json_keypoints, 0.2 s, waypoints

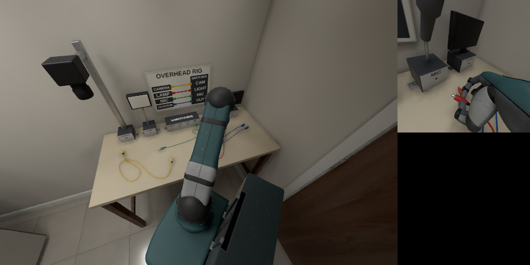R 231 -613 918, 42 -7 -90, -33 -94 -9, 1, tips 18 35 106, 23 56 108, 6 46 62. Base. Head -59 47. Camera -19 104 1629, 36 -59 -73, -86 -52 0
{"arm": {"points": [180.1, -604.8, 1026.7, 234.4, -603.3, 919.2, 227.5, -622.6, 917.4], "thumb": [18.3, 35.5, 105.9], "index": [22.6, 56.3, 107.8], "middle": [6.3, 45.6, 62.1]}, "base": [0.0, 0.0, 0.000], "head": [-1.027, 0.814]}

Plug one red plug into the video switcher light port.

{"arm": {"points": [182.9, -519.0, 1040.3, 250.8, -513.2, 941.0, 241.4, -530.9, 935.7], "thumb": [20.8, 53.5, 94.9], "index": [22.4, 39.7, 95.4], "middle": [6.3, 44.8, 62.9]}}
